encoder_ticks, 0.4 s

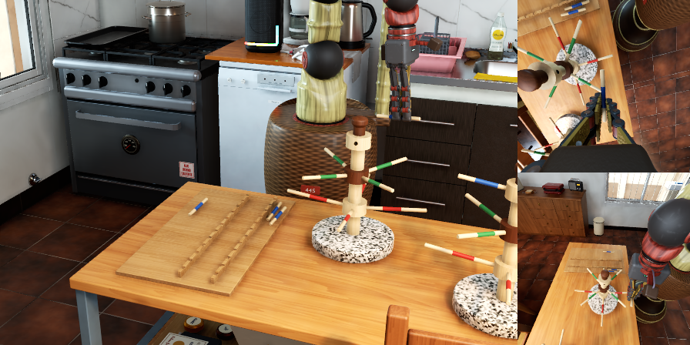R joints -27 1 25 89 5 61 134, 513 268 318, 2 10 -99, -94 33 1, 8. Torso joints 177. Base. Camera 2093 287 795, -90 -21 -38, -23 97 0
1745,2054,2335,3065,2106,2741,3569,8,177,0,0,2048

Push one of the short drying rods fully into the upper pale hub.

1773,2205,2297,2907,2126,2784,3421,0,177,0,0,2048
